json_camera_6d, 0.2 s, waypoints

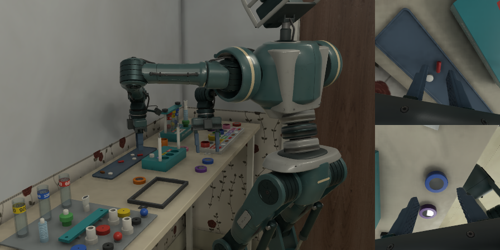R 76 92 1608, 5 100 0, 99 -5 13, 64. L -190 85 1687, 1 97 26, 27 25 -93, 32. Base. Camera 557, -1 -97 -26
{"right": {"position": [0.076, 0.092, 1.608], "rotation": [-0.127, 0.008, 0.992, 0.991, -0.053, 0.127], "gripper": 0.064}, "left": {"position": [-0.190, 0.085, 1.687], "rotation": [0.963, -0.083, 0.257, 0.270, 0.246, -0.931], "gripper": 0.032}, "base": [0.000, 0.000, 0.000]}

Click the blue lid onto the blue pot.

{"right": {"position": [0.076, 0.092, 1.608], "rotation": [-0.127, 0.008, 0.992, 0.990, -0.053, 0.127], "gripper": 0.064}, "left": {"position": [-0.191, 0.086, 1.687], "rotation": [0.963, -0.080, 0.258, 0.270, 0.246, -0.931], "gripper": 0.032}, "base": [0.000, 0.000, 0.000]}
